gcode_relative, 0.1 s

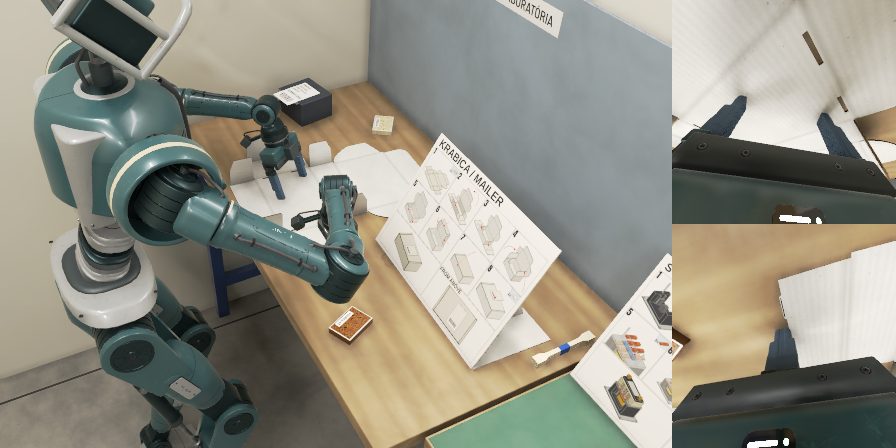R 421 -122 14, 0 -3 -100, 13 99 -3, 0. L 467 192 17, 16 -26 -95, 85 53 0, 99. Base. Camera -174 -1137 1136, 38 66 -65, 87 -50 1

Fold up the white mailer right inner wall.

T1 G91 G1 X0.1 Y2.4 Z7.4
T2 G91 G1 X0.0 Y0.0 Z0.0 A0.0 B0.0 C0.0 S100.0
